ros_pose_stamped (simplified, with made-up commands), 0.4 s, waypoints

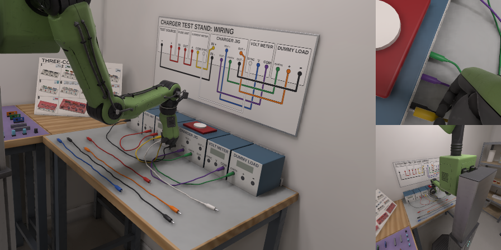R 538 -133 63, 29 57 -77, -26 -73 -64, 0, tips 16 37 106, 19 53 108, 6 45 64, -10 42 57. Base. Camera -399 -944 536, 76 58 -31, 63 -77 11
pose: {position: {x: 0.5380, y: -0.1329, z: 0.0633}, orientation: {x: -0.924, y: 0.173, z: -0.097, w: 0.327}}
gripper: {position: 0.0000}
thumb: {thumb_x: 0.0163, thumb_y: 0.0372, thumb_z: 0.1061}
index: {index_x: 0.0189, index_y: 0.0530, index_z: 0.1083}
middle: {middle_x: 0.0063, middle_y: 0.0445, middle_z: 0.0644}
ring: {ring_x: -0.0099, ring_y: 0.0424, ring_z: 0.0575}
base: {forward: 0.0000, left: 0.0000, turn_left: 0.000}

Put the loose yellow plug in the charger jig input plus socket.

pose: {position: {x: 0.5556, y: -0.1350, z: 0.0651}, orientation: {x: -0.923, y: 0.172, z: -0.101, w: 0.328}}
thumb: {thumb_x: 0.0186, thumb_y: 0.0448, thumb_z: 0.1026}
index: {index_x: 0.0204, index_y: 0.0454, index_z: 0.1038}
middle: {middle_x: 0.0062, middle_y: 0.0445, middle_z: 0.0636}
ring: {ring_x: -0.0099, ring_y: 0.0430, ring_z: 0.0565}
base: {forward: 0.0002, left: 0.0000, turn_left: 0.000}
